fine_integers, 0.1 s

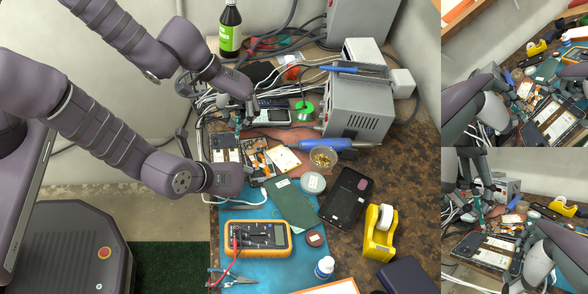R 638 16 794, 1 50 -87, 100 0 1, 36, tips 15 6 129, 15 79 130, 7 35 80, -9 32 70, -22 32 63. L 671 108 880, 9 -6 -99, -98 16 -10, 3, tips 15 -33 139, 24 -49 140, 7 -53 140, -9 -29 61, -22 -33 54. Camera 605 -506 1549, 3 63 -78, 100 -4 1
63814,1605,79393,-19269,-19360,-5310,3582,1507,578,12905,1530,7853,13008,685,3467,8007,-893,3228,7027,-2234,3196,6305,67066,10760,87957,-20155,23680,-1611,300,1510,-3318,13898,2367,-4895,13971,663,-5342,14048,-878,-2910,6137,-2203,-3345,5414

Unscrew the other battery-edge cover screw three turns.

63766,1629,79146,-19275,-19311,-5229,3637,1456,540,12958,1393,7903,13062,686,3468,8018,-893,3205,7069,-2235,3203,6306,67105,10701,87729,-21504,22377,-1392,0,1602,-4073,13703,2254,-4631,13847,611,-4758,13797,-880,-2902,6136,-2201,-3319,5463
